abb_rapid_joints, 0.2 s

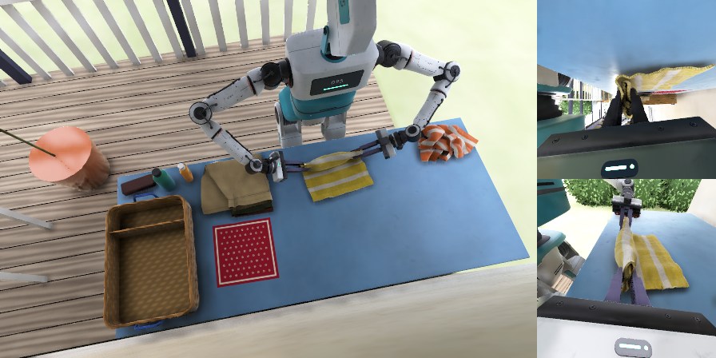R joints 61 78 -97 114 -29 41 -100, 333 -148 45, 2 90 -44, 99 -6 -8, 16. L joints 33 69 -64 117 129 -42 -80, 325 92 45, -3 -90 -44, 100 0 -8, 17. Torso joints 330. Base. Camera 850 -400 1296, -37 6 -93, 22 98 -3
T_ROB_R: MoveAbsJ [61.3,77.8,-97.1,113.9,-29.4,41.2,-99.6], vmax, fine, tool0;
T_ROB_R: g_MoveTo 16.4;
T_ROB_L: MoveAbsJ [33.2,68.6,-64.1,116.6,128.9,-42.5,-80.2], vmax, fine, tool0;
T_ROB_L: g_MoveTo 17.1;
Set_torso [329.8];
Set_base [0.0,0.0,0.0];

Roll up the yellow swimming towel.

T_ROB_R: MoveAbsJ [60.1,78.4,-95.8,113.0,-23.0,42.8,-98.4], vmax, fine, tool0;
T_ROB_R: g_MoveTo 15.1;
T_ROB_L: MoveAbsJ [33.2,67.0,-62.0,112.7,135.7,-46.6,-79.8], vmax, fine, tool0;
T_ROB_L: g_MoveTo 14.5;
